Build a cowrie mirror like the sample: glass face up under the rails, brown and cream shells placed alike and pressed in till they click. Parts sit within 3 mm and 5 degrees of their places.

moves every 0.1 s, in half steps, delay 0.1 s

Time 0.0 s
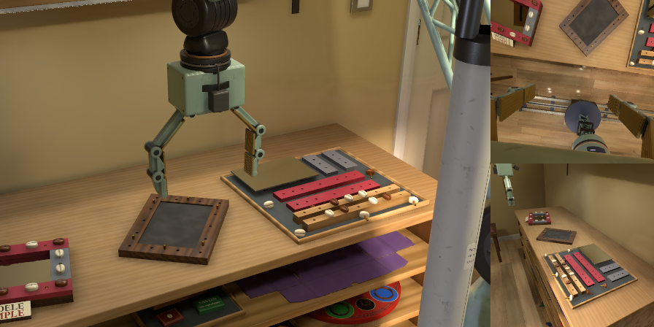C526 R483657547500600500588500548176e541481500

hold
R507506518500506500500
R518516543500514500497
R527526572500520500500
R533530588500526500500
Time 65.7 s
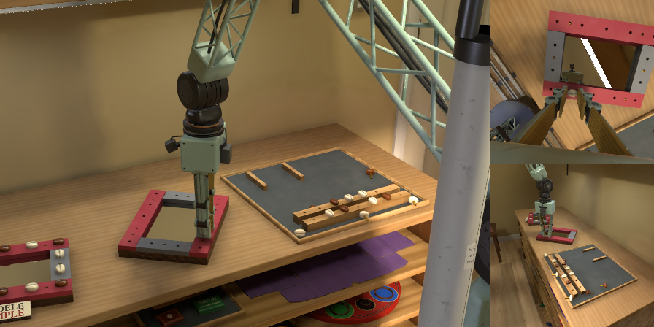C526 R478713605500600500515500599033e518529555

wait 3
R500486500
R500476500500500500467
R500478500
hold
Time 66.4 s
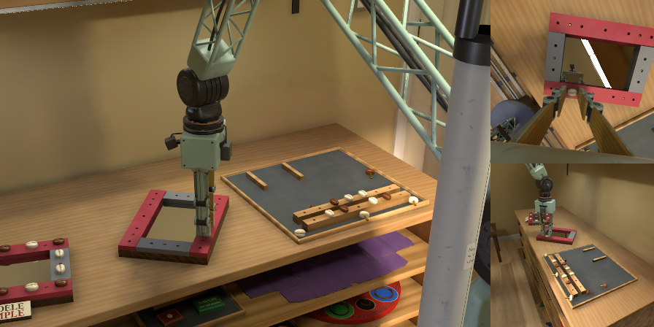C526 R478710605500600500515500599033e519526554

hold
hold
hold
R500502500
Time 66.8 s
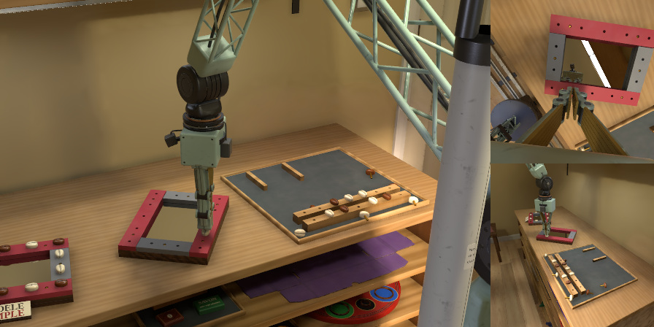C526 R478709605500600500515500599000e519526554

R500514500
R500528500
R500536500
R500538500
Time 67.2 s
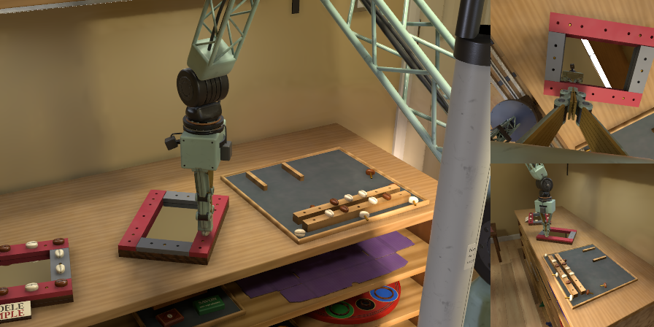C526 R478712605500600500515500599000e518528555

R500540500
R500542500
hold
hold
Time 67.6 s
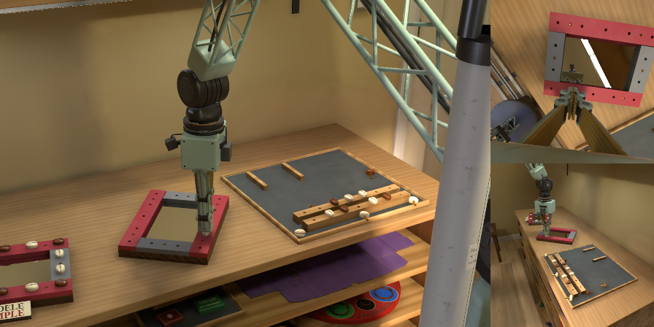C526 R478712605500600500515500599000e518528555

R500518500
R504496502
R526482515499490498500
R553474528500480497507
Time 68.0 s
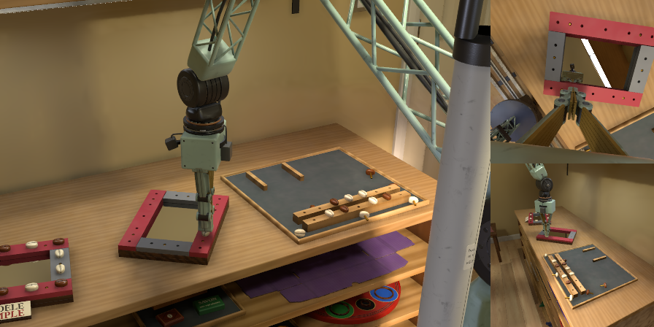C526 R480710606501600500513500599000e520527555

R579482543500472497500
R594494549499468496509
R602502555499466496500
R602502555500464494500
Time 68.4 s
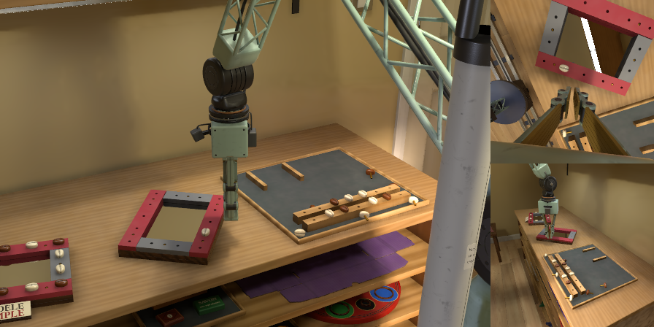C526 R498708616502600500490500600008e531525561

R602500552502464493503
R602500552504464492506
R602500552504464492500
R602500555504464492503
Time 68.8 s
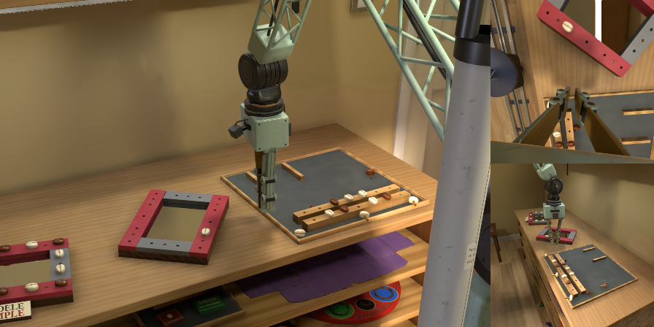C526 R519708628505600502464500593014e544525568

R602500555504464492500
R602500555505464493503
R601500554505464493500
R601500554505466493503
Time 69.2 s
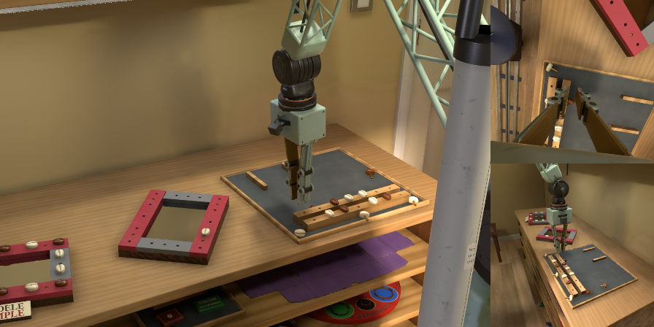C526 R541708639507600505441500581020e557525574

R599500555505466493500
R602500555508464494503
R600500556508464494500
R602500555506464495503
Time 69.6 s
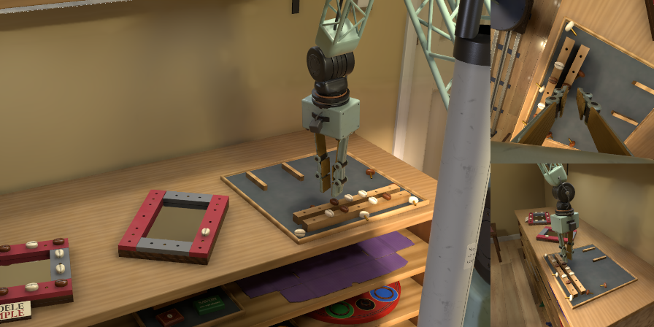C526 R562708651507599510422499563025e570526578

R600500556506464495500
R602500555506464495504
R602498555507464496500
R600500556507466496500
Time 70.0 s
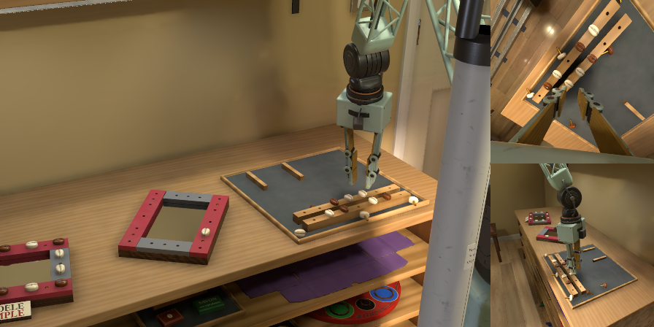C526 R583708663506599515408499540032e585528583

R598500553507466496500
R590502550507468496500
R567510535506478498500
R537516521506488498503
